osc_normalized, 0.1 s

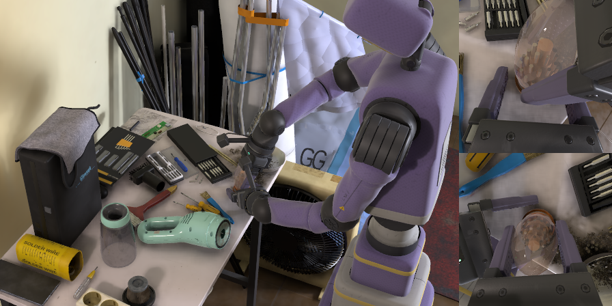R 399 -51 727, 30 25 -92, 64 -77 0, 45. L 394 -45 695, 58 -67 -46, -76 -66 1, 60. Camera -92 1243 1978, 29 -71 -65, -92 -40 3

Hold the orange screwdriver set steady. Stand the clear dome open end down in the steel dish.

[0.002, -0.001, 0.062, 0.000, 0.000, 0.000, -0.07, -0.035, 0.043, 0.018, 0.000, 0.000, 0.000, -0.89]
